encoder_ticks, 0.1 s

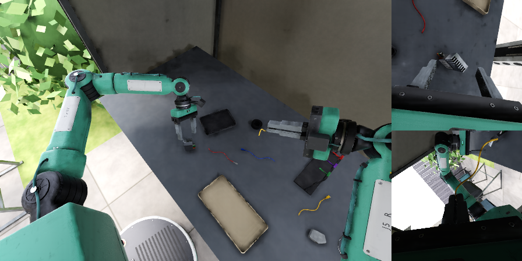R joints 91 12 -58 57 -40 90 -130, 633 57 1198, -47 81 -34, -14 -45 -88, 3. L joints 98 68 -101 101 128 -82 -45, 513 321 908, -25 -54 -81, -90 -17 39, 74. Torso joints 527. Base. Camera 348 -51 1573, 26 46 -85, 84 -54 -3
3086,2186,1389,2700,1587,3071,566,3,3161,2818,898,3193,3506,1117,1539,74,527,0,0,2048

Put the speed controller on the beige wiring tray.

3086,2186,1389,2700,1587,3071,566,0,3128,2821,919,3168,3547,1107,1413,74,527,0,0,2048
